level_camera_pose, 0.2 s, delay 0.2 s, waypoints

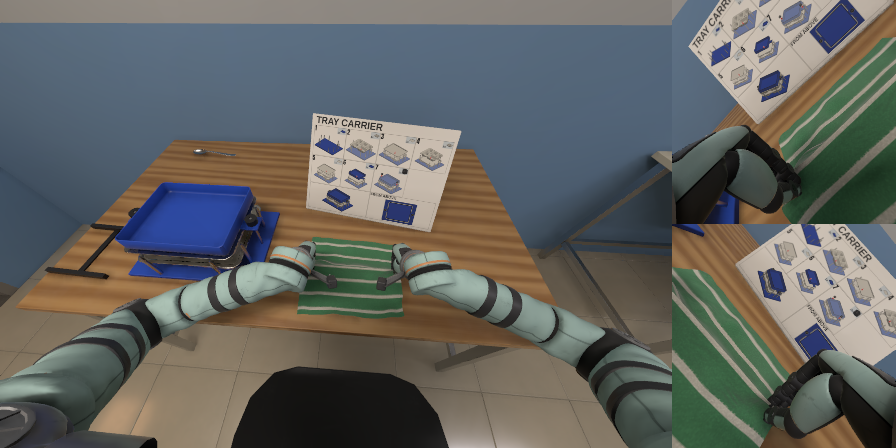R 151 534 280, 0 100 4, 3 -4 100, 0, tips 13 26 104, 17 37 104, 5 37 105. L -71 535 288, 0 100 3, -4 3 -100, 0, tips 11 -29 103, 17 -34 102, 3 -36 104. Base. Head 4 44. Camera 582, -1 78 62, 100 1 0
R538634320500600504503496600000t500500500i500500500m500500500 L482634322500600503496503400000t500500500i500500500m500500500 B500500500 E500500

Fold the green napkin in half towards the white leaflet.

Rt502517494i499489495m499494496 L482633323500600503496503400000t502489497i500501498m501500498 B500499500 E499500
